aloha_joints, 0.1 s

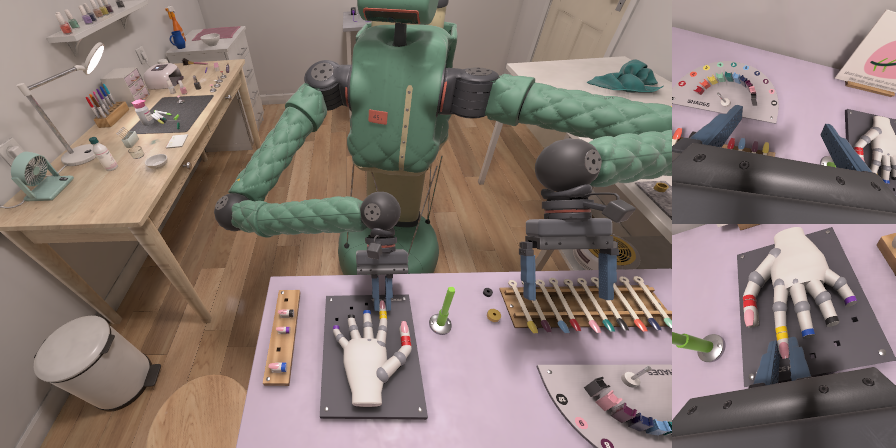R joints 65 22 -66 114 -146 93 61, 772 85 31, 65 16 -74, 24 -97 0, 15. L joints 94 67 -80 121 -122 83 67, 774 389 192, 68 16 -72, 24 -97 1, 110. Torso joints 453. Base. Camera 1156 131 675, -67 -24 -71, -27 96 -7
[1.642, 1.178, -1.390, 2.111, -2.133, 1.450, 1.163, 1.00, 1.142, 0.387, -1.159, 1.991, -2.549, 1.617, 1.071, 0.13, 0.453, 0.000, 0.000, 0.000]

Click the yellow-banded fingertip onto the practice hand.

[1.642, 1.178, -1.391, 2.112, -2.134, 1.449, 1.163, 1.00, 1.147, 0.386, -1.160, 1.990, -2.551, 1.622, 1.067, 0.27, 0.453, 0.000, 0.000, 0.000]
